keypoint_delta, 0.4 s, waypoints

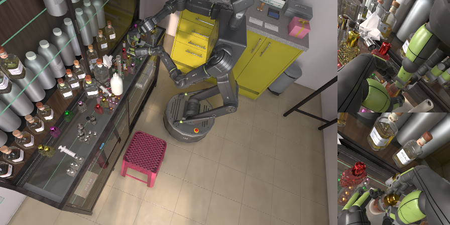R -94 1060 1151, -1 100 0, -90 -1 44, 14, tips 13 31 124, 25 61 125, 6 60 124, -10 42 58, -21 41 53. L -94 1096 1148, -58 42 70, 77 -1 64, 27, tips 15 -25 124, 24 -66 125, 6 -68 125, -10 -43 56, -22 -42 50. Base. Camera 1142, 14 86 48, 99 -16 0

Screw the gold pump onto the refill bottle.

R500501500485499503515499498t508529488i496484494m500490495r500500499l500501499 L500500500489500490512500509t502469489i498514496m500515494r500501500l500500500 B500500500
